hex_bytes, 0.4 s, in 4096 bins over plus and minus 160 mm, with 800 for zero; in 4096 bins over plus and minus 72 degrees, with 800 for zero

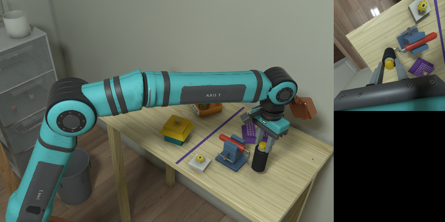R 298 761 786, 0 100 0, -56 0 83, 31. Camera 902, 0 62 78, 100 1 0

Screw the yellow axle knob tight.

8028028027F97F82BAB7E
